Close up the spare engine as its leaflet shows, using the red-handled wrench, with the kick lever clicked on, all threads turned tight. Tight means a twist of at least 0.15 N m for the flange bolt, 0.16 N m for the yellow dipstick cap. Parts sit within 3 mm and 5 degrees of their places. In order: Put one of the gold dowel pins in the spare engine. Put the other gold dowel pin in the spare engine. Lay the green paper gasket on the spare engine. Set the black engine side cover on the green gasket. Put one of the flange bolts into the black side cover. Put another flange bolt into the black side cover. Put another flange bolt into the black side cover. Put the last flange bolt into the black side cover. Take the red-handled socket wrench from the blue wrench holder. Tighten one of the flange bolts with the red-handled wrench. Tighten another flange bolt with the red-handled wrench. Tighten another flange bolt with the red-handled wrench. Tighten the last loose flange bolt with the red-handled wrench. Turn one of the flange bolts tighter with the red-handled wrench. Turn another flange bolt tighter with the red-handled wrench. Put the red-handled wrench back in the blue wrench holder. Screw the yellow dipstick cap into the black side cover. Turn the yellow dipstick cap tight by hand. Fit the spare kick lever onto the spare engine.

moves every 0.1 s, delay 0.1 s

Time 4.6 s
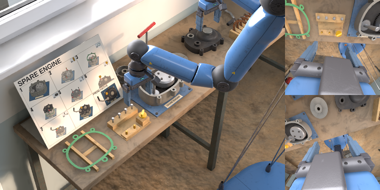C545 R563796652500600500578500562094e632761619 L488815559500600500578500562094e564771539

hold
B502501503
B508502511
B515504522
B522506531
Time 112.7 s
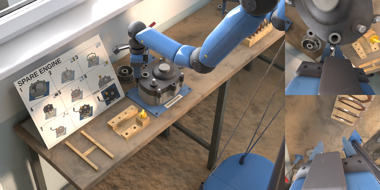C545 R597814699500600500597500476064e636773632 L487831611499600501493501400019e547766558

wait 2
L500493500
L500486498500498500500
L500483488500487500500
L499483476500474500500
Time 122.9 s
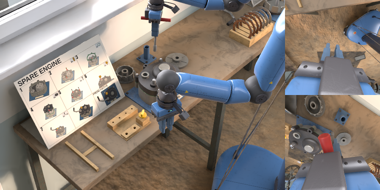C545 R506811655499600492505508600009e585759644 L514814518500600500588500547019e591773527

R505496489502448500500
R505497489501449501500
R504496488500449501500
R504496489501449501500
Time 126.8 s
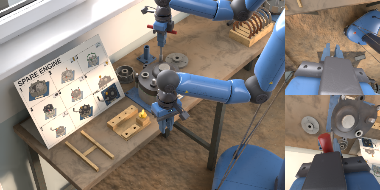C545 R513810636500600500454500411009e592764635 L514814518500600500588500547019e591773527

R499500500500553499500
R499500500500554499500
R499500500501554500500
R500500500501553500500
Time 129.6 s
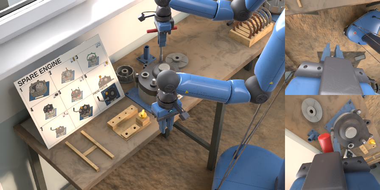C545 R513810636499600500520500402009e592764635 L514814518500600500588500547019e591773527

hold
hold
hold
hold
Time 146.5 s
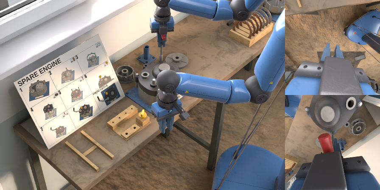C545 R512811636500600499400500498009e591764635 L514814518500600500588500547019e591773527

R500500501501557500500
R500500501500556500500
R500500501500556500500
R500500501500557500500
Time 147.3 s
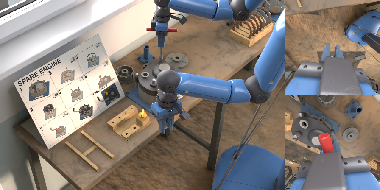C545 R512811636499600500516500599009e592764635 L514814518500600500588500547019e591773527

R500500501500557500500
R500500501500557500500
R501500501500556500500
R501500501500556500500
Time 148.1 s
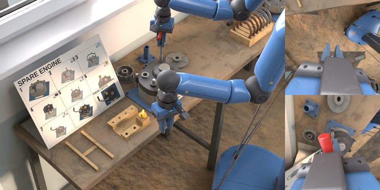C545 R513811637500600500595500467009e592764635 L514814518500600500588500547019e591773527

R501500500500556500500
R500500500500557500500
R500500500500553500500
R500500500501532500500
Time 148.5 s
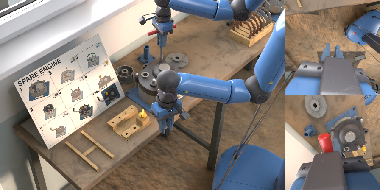C545 R513811637500600500537500407009e592764635 L514814518500600500588500547019e591773527

R500500500501511500500
hold
hold
hold
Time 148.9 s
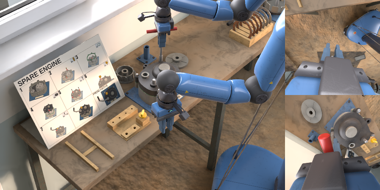C545 R513811636500600500518500402009e592764635 L514814518500600500588500547019e591773527

R500495500
R500491501500496500500
R500492501500478500500
R500496500500459500500
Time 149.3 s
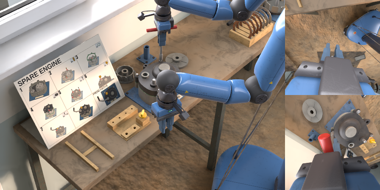C545 R513809637500600500526500403009e592764635 L514814518500600500588500547019e591773527

R500498500500451500500
R500499500500449500500
R500499500500449500500
R500499500500450500500
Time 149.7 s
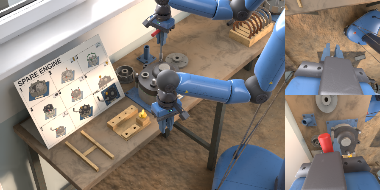C545 R513808637500600500585500447009e591764635 L514814518500600500588500547019e591773527

R500499500500450500500
R500499500500449500500
R499499500500449500500
R499499500500449500500
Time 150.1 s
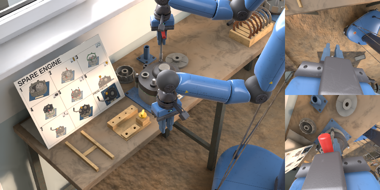C545 R512808637500600500598500522009e591764635 L514814518500600500588500547019e591773527

R500499500500449500500
R500499500500449500500
R500499500500449500500
R500499499500449500500
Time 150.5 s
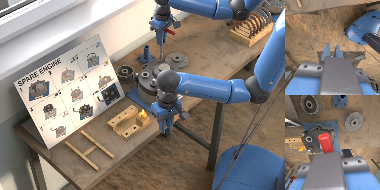C545 R512808637500600500553500585009e591764635 L514814518500600500588500547019e591773527

R500499499500449500500
R500500499500453500500
R500502500500471500500
R501503500
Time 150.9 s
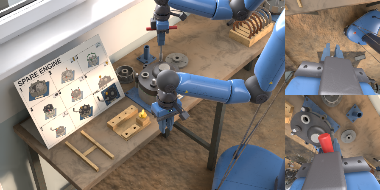C545 R512809636500600500485500599009e591763635 L514814518500600500588500547019e591773527

R501504500
R500505500
R500503500501500500500
hold
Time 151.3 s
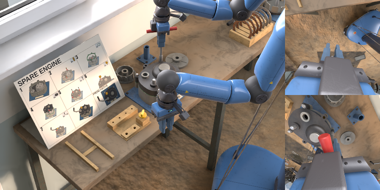C545 R512811636500600500482500598009e591764635 L514814518500600500588500547019e591773527

hold
hold
R500500501500521500500
R500500501500542500500
R500500501500548500500
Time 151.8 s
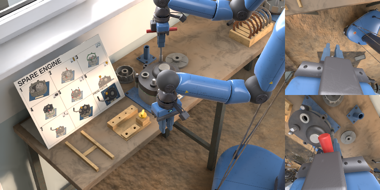C545 R512811636500600500494500600009e591764635 L514814518500600500588500547019e591773527

R501500501501549500500
R501500501501549500500
R501500501500549500500
R501500501500549500500
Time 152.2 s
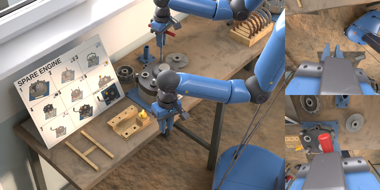C545 R512811637500600500564500577009e591764635 L514814518500600500588500547019e591773527

R501500501500549500500
R501500501500549500500
R501500500501549500500
R501500500501549500500
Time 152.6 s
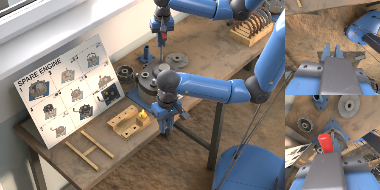C545 R512811637500600499599500512009e592764635 L514814518500600500588500547019e591773527

R501500500500549500500
R501500500500550500500
R500500500501548500500
R500500500501542500500
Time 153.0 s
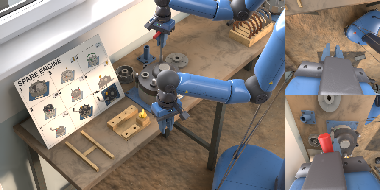C545 R513811637500600499580500440009e592764635 L514814518500600500588500547019e591773527

R500500500500535500500
R500500500500526500500
R500500500500517500500
R500500500500509500500
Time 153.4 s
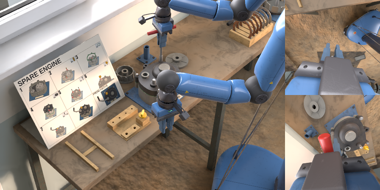C545 R513811637500600500537500407009e592764635 L514814518500600500588500547019e591773527

hold
hold
hold
hold
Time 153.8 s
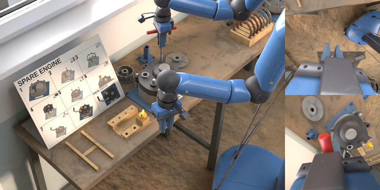C545 R513811637500600500530500405009e592764635 L514814518500600500588500547019e591773527

hold
R500496500
R501492501
R500490500
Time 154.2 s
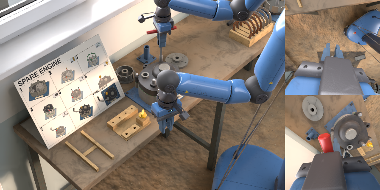C545 R513811636500600500530500405009e592764635 L514814518500600500588500547019e591773527

R500490499500497500500
R500488498500480500500
R500487496500461500500
R500488491500452500500
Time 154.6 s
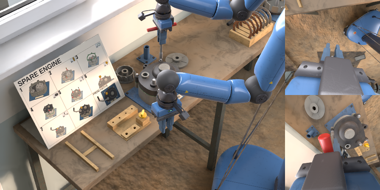C545 R513806636500600500542500409009e591763635 L514814518500600500588500547019e591773527

R500489488500448500500
R499491486500447500500
R499494484500447500500
R499496484500447500500
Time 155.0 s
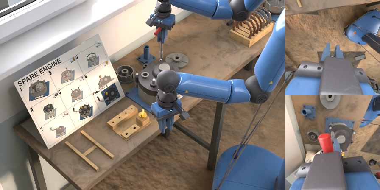C545 R512802631500600500594500466009e590763633 L514814518500600500588500547019e591773527

R499497484500447500500
R500498484500447500500
R500499483500447500500
R499499483500447500500
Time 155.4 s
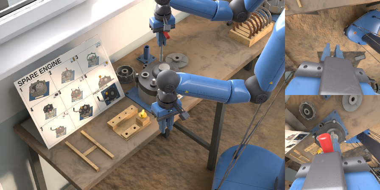C545 R512801624500600500589500545009e589762630 L514814518500600500588500547019e591773527

R499499483500447500500
R500500484500447500500
R500501484500447500500
R499501484500447500500
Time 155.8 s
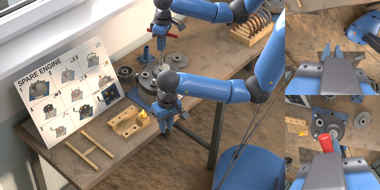C545 R512801617500600500528500596009e589762627 L514814518500600500588500547019e591773527

R499500484500447500500
R499500484500447500500
R499501484500447500500
R499501483500447500500
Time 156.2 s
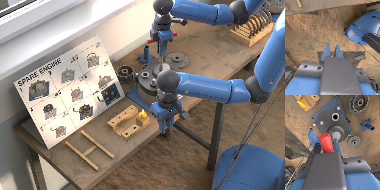C545 R511802609500600500449500586009e588761624 L514814518500600500588500547019e591773527

R500501484500447500500
R500501484500447500500
R499501484500447500500
R499501483500447500500
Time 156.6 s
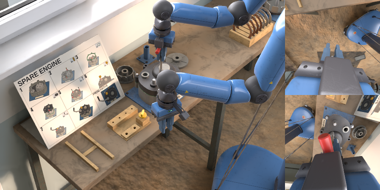C545 R511803602500600500402500521009e587760621 L514814518500600500588500547019e591773527

R499501484500447500500
R500502484499447500500
R500502484499447500500
R499502484500447500500
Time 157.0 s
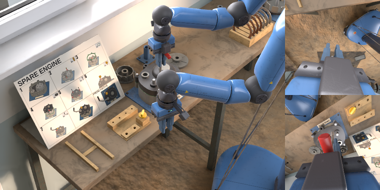C545 R511804595500600500418500443009e586759618 L514814518500600500588500547019e591773527

R499503484500448501500
R500504487500453501500
R500504490500462500500
R500501495500478500500
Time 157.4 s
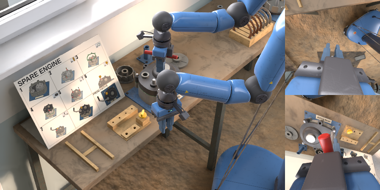C545 R510806588500600500482500402009e585757615 L514814518500600500588500547019e591773527

hold
R500499500
hold
hold
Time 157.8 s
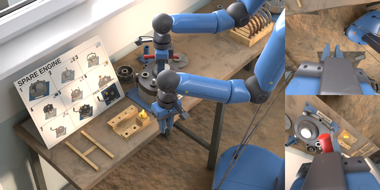C545 R510806587500600500501500400009e585757615 L514814518500600500588500547019e591773527

R500502500
R500505500
R499506501
R500505501
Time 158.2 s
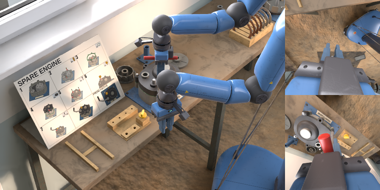C545 R510808587500600500501500400009e585757615 L514814518500600500588500547019e591773527

R500504500
R500504500
R500502500
hold
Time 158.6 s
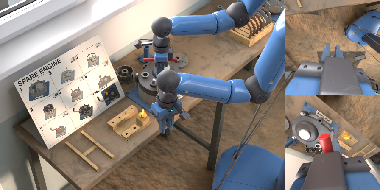C545 R510810587500600500501500400009e585757615 L514814518500600500588500547019e591773527

hold
R500500500500523500500
R500500500500546500500
R500500500500552500500
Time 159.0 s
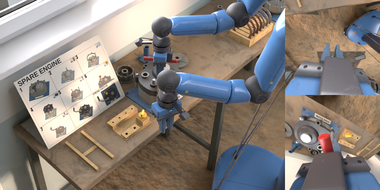C545 R510810587500600500477500403009e585757615 L514814518500600500588500547019e591773527

R500500500500553500500
R500500500500553500500
R500500500500553500500
R499500500500553500500
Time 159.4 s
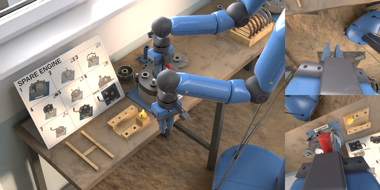C545 R510810586500600500413500450009e585757615 L514814518500600500588500547019e591773527

R499500500500553500500
R499500500500553500500
R499500500501553500500
R499500501500554500500
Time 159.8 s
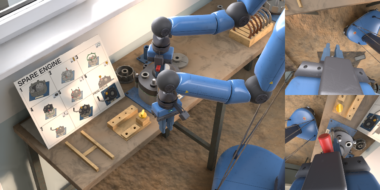C545 R510810586500600500404500529009e584757615 L514814518500600500588500547019e591773527

R500500501500554500500
R500500501500553500500
R500500501500552500500
R500500501500553500500
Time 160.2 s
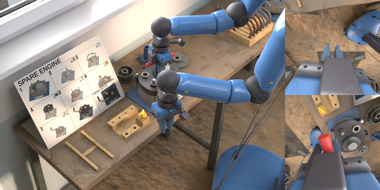C545 R509810586500600500456500590009e584757615 L514814518500600500588500547019e591773527

R500500501500553500500
R500500501500553500500
R500500501500553500500
R501500501500553500500
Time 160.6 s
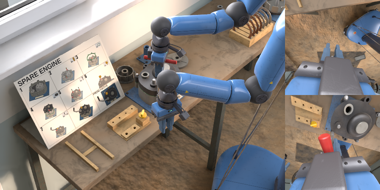C545 R509810587500600500536500593009e584757615 L514814518500600500588500547019e591773527

R501500501500553500500
R501500500500553500500
R501500500500554500500
R501500500500553500500
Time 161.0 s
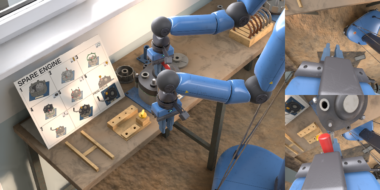C545 R510810587500600500593500538009e585757615 L514814518500600500588500547019e591773527

R501500500500553500500
R501500500500553500500
R501500500500553500500
R500500500500553500500
